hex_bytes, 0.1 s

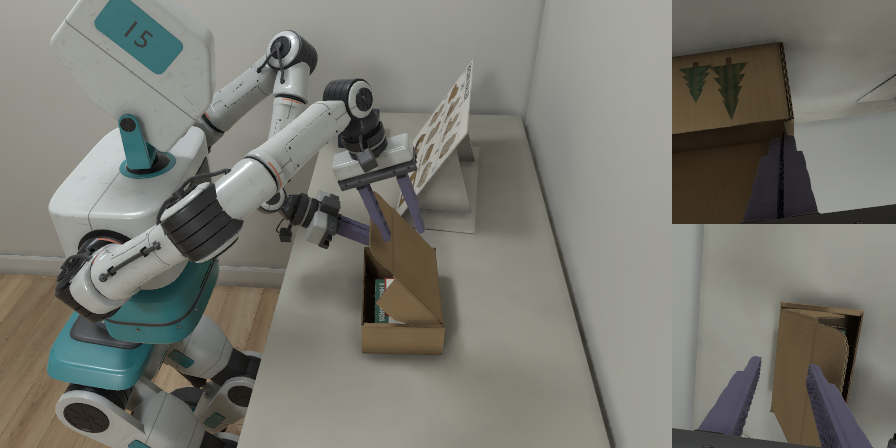R 95 646 867, 35 94 -2, -93 35 11, 50. L 78 797 1021, 90 43 -5, 5 1 100, 2. Base. Camera 893, -2 59 81, 100 3 0

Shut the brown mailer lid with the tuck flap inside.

7EC8018017FD8037F09C8800800800800800800FF7800800800
